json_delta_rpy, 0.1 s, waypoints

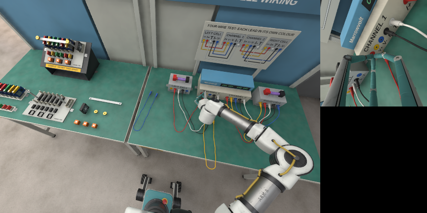R 829 -186 53, 84 -1 -55, -55 0 -84, 0, tips 0 -5 198, 6 3 199, -7 3 198. Base. Camera 232 6 889, 47 10 -88, 20 -98 0

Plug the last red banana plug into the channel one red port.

{"arm": {"position": {"x": 0.0, "y": 0.0, "z": 6.0}, "rotation": {"roll": -0.1, "pitch": -0.5, "yaw": -0.3}, "grip": 0.07, "thumb": {"thumb_x": 0.0, "thumb_y": -8.3, "thumb_z": 1.8}, "index": {"index_x": 5.6, "index_y": 3.6, "index_z": 0.9}, "middle": {"middle_x": -5.1, "middle_y": 4.2, "middle_z": 1.0}}, "base": {"forward": 0.0, "left": 0.1, "turn_left": 0.0}}
